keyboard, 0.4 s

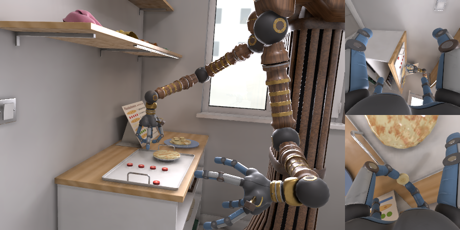R -118 443 1672, 0 100 0, -100 0 -1, 30, tips 0 -25 162, 135 0 167, 0 25 162, -135 0 167. L 152 369 843, -83 25 49, -51 -68 -53, 195, tips 0 110 179, 110 0 179, 0 -110 179, -110 0 179. Base. Camera 512, 1 16 99, 100 -5 0

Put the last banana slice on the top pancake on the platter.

R> d1 r1 w1 x2 index 2 0 -1 ring 2 0 1
